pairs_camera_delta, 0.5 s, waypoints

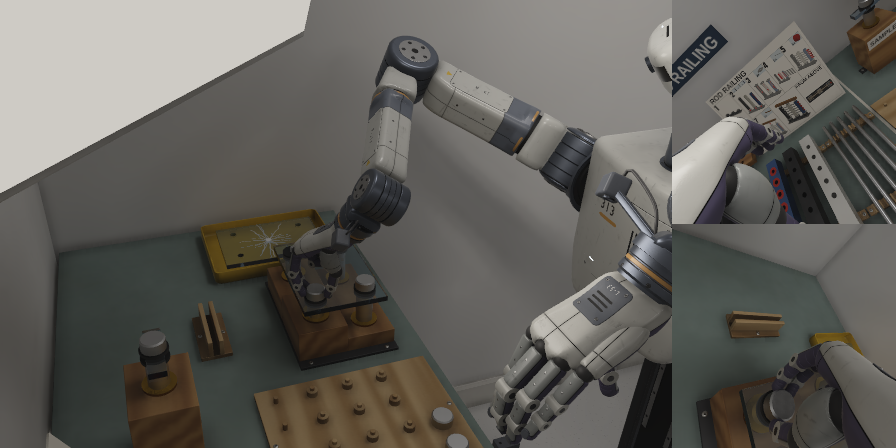R -34 112 1153, -1 87 50, -90 -22 38, 25, tips 10 27 124, 25 66 125, 6 68 125, -10 40 59, -21 39 54. L 207 164 637, 0 87 50, 96 -14 26, 96, tips 15 12 123, 21 -106 124, 4 -106 125, -13 -107 122, -28 -104 102. Base. Camera 1596, 0 -87 -50

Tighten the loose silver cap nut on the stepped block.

R: position x=+0 y=-2 z=+1 rotation rx=-0.3 ry=+58.6 rz=+33.4 grip=-23 thumb thumb_x=+14 thumb_y=+25 thumb_z=-8 index index_x=-2 index_y=-10 index_z=-3 middle middle_x=-1 middle_y=-12 middle_z=-4 ring ring_x=-1 ring_y=+2 ring_z=-3 little little_x=+0 little_y=+1 little_z=-2 | L: position x=+0 y=+0 z=+0 | base forward=+0 left=+0 turn_left=+0.0
